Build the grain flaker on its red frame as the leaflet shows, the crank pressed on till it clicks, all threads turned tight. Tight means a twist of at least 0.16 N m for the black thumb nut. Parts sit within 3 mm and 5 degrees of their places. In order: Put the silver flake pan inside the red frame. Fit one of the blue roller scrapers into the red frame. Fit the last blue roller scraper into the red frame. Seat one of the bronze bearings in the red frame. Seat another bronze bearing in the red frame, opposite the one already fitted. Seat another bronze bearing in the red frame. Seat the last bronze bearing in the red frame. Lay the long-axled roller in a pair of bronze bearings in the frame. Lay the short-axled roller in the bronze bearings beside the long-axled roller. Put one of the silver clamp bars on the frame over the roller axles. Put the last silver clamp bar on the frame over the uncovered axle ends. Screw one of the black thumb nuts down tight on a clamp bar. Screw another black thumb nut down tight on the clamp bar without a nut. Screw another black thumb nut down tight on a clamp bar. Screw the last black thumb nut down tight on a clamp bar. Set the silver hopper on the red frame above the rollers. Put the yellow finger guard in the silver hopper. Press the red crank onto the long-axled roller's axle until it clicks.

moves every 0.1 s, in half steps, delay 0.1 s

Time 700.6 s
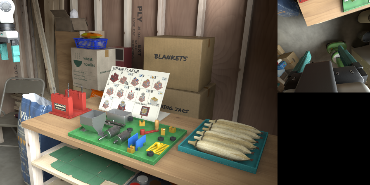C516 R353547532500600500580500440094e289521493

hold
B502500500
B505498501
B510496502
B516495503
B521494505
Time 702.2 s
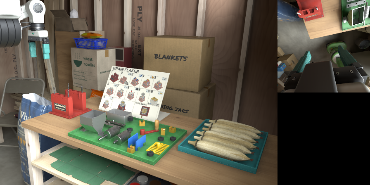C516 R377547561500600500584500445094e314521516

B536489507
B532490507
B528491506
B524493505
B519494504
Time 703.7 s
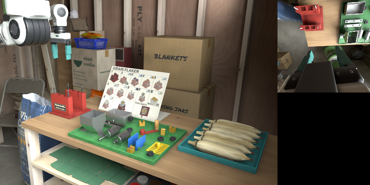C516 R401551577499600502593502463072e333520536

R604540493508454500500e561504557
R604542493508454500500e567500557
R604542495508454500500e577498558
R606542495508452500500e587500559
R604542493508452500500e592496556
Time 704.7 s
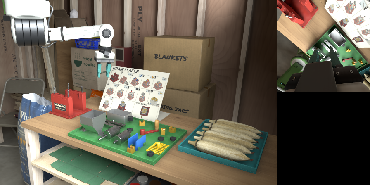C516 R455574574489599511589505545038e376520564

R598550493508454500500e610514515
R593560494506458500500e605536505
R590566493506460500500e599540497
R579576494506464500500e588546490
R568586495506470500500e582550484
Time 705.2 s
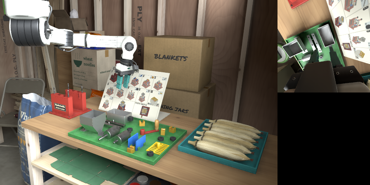C516 R480589572483598512566502575038e405524568

R551594496504476499500e564554481
R534592497502484499500
R517574499502492499500
R506552500
R502526501
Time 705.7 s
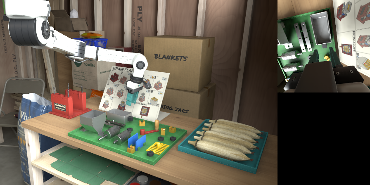C516 R490610571481597512553500585038e420536563

R500510500500500500500
R500500500
hold
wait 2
R503514497
R508532494501502498500
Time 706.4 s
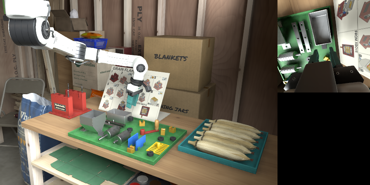C516 R490613571481597512553500585038e421538562

R506548493
R503552497500502500500
R501548498
R500538500
R500532500
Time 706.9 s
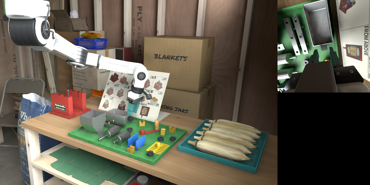C516 R491624571481597512554500584038e423545560

R500530500
R500528500
R500524500
R501514498
hold
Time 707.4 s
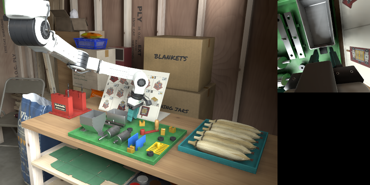C516 R491632571481597512554500584038e424549557

hold
R498500499500500500462
hold
hold
R500498500
hold
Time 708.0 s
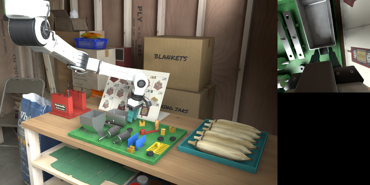C516 R491632570481597512554500584028e424549557

hold
hold
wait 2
R493480502
R482464505501502502500
R450456515503506503500e452470523
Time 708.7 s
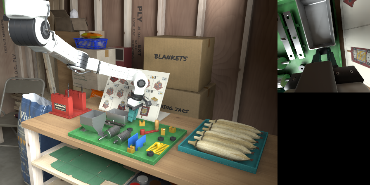C516 R491631571481598512554500584023e423549558

R418462524505510506500e426468526
R396468530506512508500e410472522
R391474531505514510500e408474515
R389478530505514510500e409470511
R391480533505514510500e410466507
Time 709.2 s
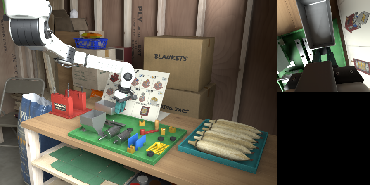C516 R470622577478596518561499579023e404542563

R396484530505514510500e416470501
R407492527506512508500e426472497
R432506518505508506500e450488494
R461516512503504505500
R484514504501502502500
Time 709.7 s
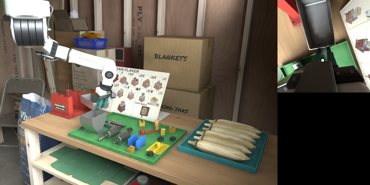C516 R446620584475593525570499572023e384535563

hold
hold
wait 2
R500498500
R499504502499494498500
R498518501495484494500
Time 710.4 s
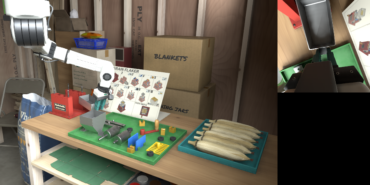C516 R444622584474593526570500571023e382536563

R497530503491476489500
R496536505488472484500
R492532506489474487500
R483522508494484492500
R478508512e483500495
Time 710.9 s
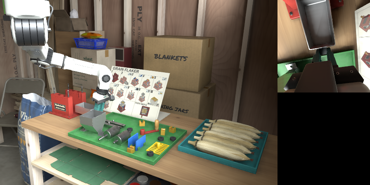C516 R442630586480597513554500584023e379543559

R470502518e480492498
R461500526e474490497
R449500533e467490492
R439498539e463490489
R434500539e462488489
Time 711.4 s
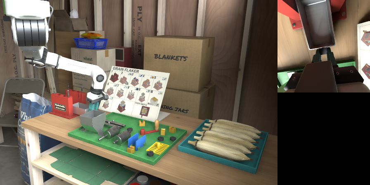C516 R432631592481597512553500585023e373543557

R437500538
R437498538
R444498536
R454500528
R467502520
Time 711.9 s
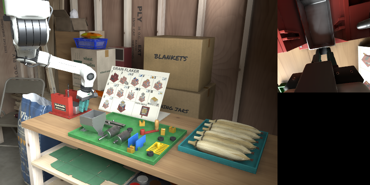C516 R416631602481597512553500585023e364541554

R475502514
R482502511e494494498
R490504507e501496502
R495502503
R498500501
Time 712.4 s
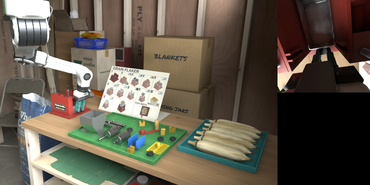C516 R411632605481597512553500585023e362540553

hold
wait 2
R501500498500500500510
R501500498500500500509
hold
hold
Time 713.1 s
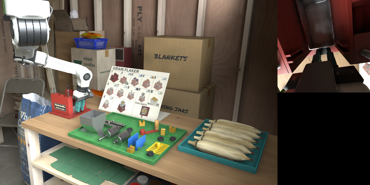C516 R411632605481597512553500585026e362541553

hold
hold
R502490499
R505472497
R510452495
R513440491
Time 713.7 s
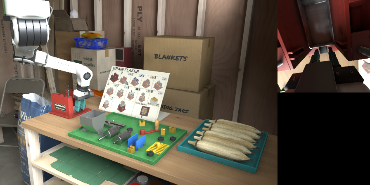C516 R411630605481597512553500585032e361540553

R518428487e490460507
R525414478498504499500e489448509
R535412464498510499487e495448511
R547420453496518499500e501456511
R557438439496524501500e507470510
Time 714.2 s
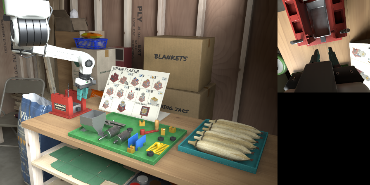C516 R417610600481597513556500583032e359529555

R564460429494530500500e519480514
R569482420494536500500e527490516
R570498418492538498500e533502516
R570510416492540498500e537514515
R570516416492540498500e543514517
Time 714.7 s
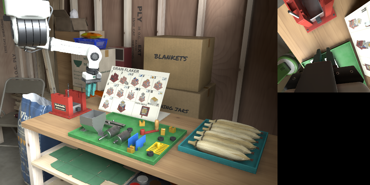C516 R434601581486598513577503564019e364524559

R569516414494540498500
R568516416494540498500
R568516416492540500500
R568516416492540500500e568520516
R569516414494538498500e573516515
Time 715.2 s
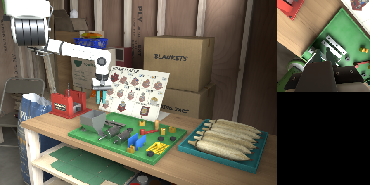C516 R452605559491599511595505532019e377529563

R569516414494540498500e580520511
R568516416492540498500e584522506
R568516416492540498500e585522502
R568516416492540498500e588522496
R568516416494540498500e592524491
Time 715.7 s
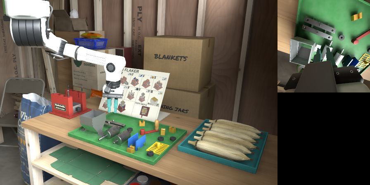C516 R470610537496600508600505496019e398534565

R568516416494538498500e593522487
R568516416492538498500e595520482
R565520419492538498500e588520478
R559522425494536498500e581522473
R546522441496528499500e564520475
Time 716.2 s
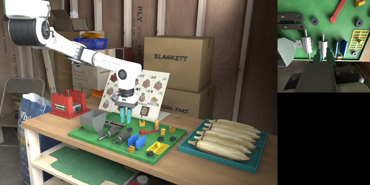C516 R487615516499600503592502461019e423540562

R531524459496518499500e541516481
R517518478498510499500
R507508492
R502502499
hold
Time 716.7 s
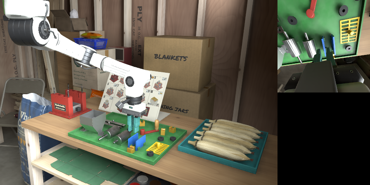C516 R495619506499600501585501447019e433543557

hold
R499512498499500498500
R499526498
R499532498
R500530500
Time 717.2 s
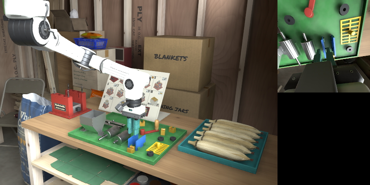C516 R495623506500600500585500448019e433545557

R500526500
R500522500
R500512500
R500504500
hold
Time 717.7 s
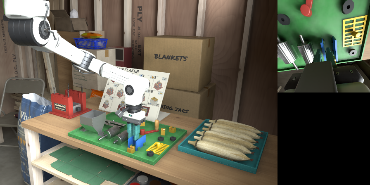C516 R495629506500600500585500448019e432549555

R500500500500500500481
hold
hold
hold
hold
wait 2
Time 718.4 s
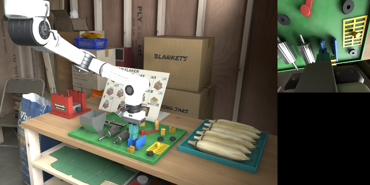C516 R495629506500600500585500448004e432549555

hold
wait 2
R498480499
R498456499e501474513
R494430505e496460520
R488416513e487454523
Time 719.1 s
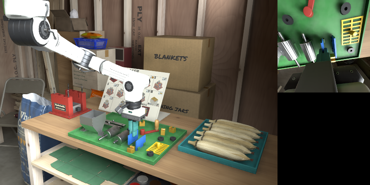C516 R495623506500600500585500448004e432546556

R471412529e464448531
R456418545e442446535
R440434562e419448535
R432450570
R426468576
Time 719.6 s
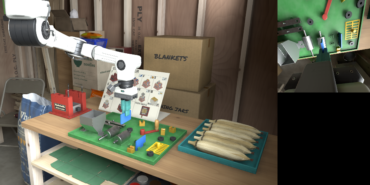C516 R484603517501600500585499447004e420533564

R423478578501500502500
R422482582e390466506
R423484580e392466498
R423484580e390466491
R423484580e397472483
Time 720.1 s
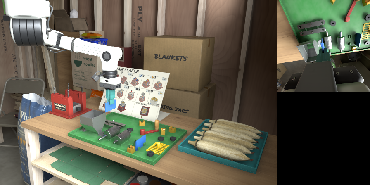C516 R464597537500600500585500448004e392525567

R422484582501500502500e398500472
R422484582e401504467
R423484580e407508463
R423482580e418512460
R421484579
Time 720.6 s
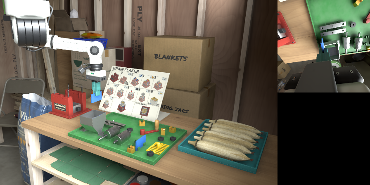C516 R444593558499600501585501447004e365523560

R423484580501500502500e438504463
R422484582e446512464
R423484580e455504468
R423484580e460486474
R423482580501500502500e472484481
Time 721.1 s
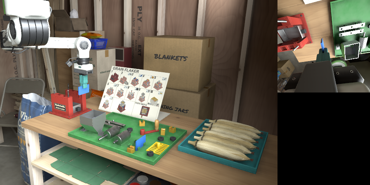C516 R423589579498600501585502447004e349525550

R422482582e478496483
R422482582e482506484
R423484580e487504488
R423486580e495494496
R423488580503500503500
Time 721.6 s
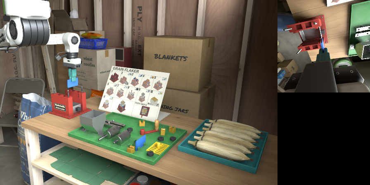C516 R403585601497600501585503447004e343524545

R425494580
R428508575e512516508
R437526567
R452548551
R467560534
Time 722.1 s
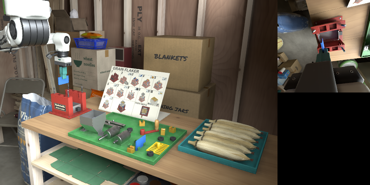C516 R384587620497600502585504447004e345525547

R485560516
R496548507
R500526500
R500508500
hold
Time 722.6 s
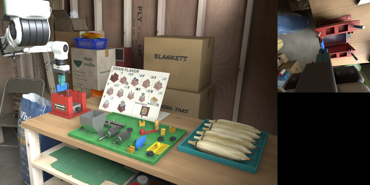C516 R381599623496600503585505447004e348532547

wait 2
R502502501
R502506501
R502510501
R502508499
R503506497
R505502497
